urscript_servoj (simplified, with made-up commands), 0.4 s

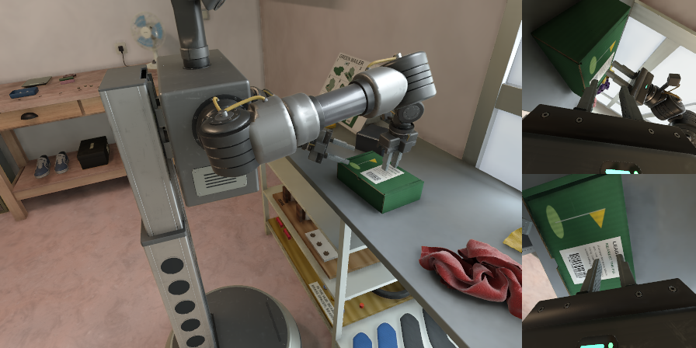R joints 99 0 -117 66 -62 24 62, 606 -27 90, -3 13 -99, 99 13 -1, 28. L joints 53 34 -107 130 54 -52 -46, 496 47 116, 79 -54 -29, 37 4 93, 39. Torso joints 725. Base. Camera -10 -798 654, 20 83 -53, 96 -28 -7
right: servoj([1.7364, -0.0037, -2.0401, 1.1435, -1.0784, 0.4142, 1.0863])
right: rq_move(190)
left: servoj([0.9321, 0.5898, -1.8638, 2.2712, 0.9340, -0.9125, -0.8013])
left: rq_move(164)
set_torso([0.725])
set_base([0.000, 0.000, 0.0000])

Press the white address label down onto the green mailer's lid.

right: servoj([1.7706, 0.0835, -1.9993, 1.4067, -1.0624, 0.3183, 1.2366])
left: servoj([1.4174, 0.8762, -2.0550, 2.4172, 0.3382, -0.9074, 0.0363])
left: rq_move(92)
set_base([0.000, 0.000, 0.0001])
